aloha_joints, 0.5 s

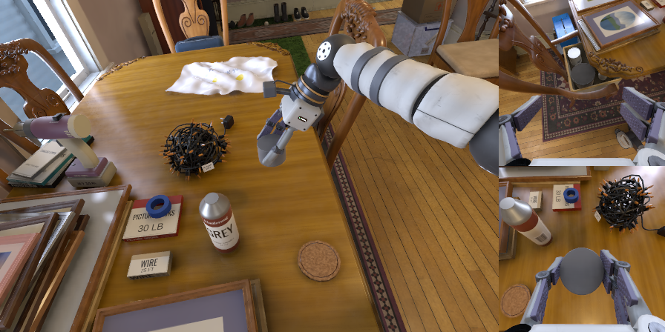R joints 141 -11 -81 87 95 -74 111, 540 -460 158, 55 -9 -83, -15 -99 0, 60. L joints 148 81 110 123 105 98 25, 364 313 268, 60 -14 -79, -34 -93 -10, 120. Torso joints 366. Camera 597 -13 556, -1 -71 -71, -98 14 -12
[2.582, 1.410, 1.920, 2.153, 1.825, 1.719, 0.440, 1.00, 2.457, -0.199, -1.407, 1.519, 1.662, -1.293, 1.932, 0.50, 0.366]

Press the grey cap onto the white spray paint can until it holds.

[2.582, 1.409, 1.920, 2.152, 1.825, 1.719, 0.440, 1.00, 2.525, -0.146, -1.405, 1.074, 1.542, -1.381, 2.219, 0.50, 0.365]
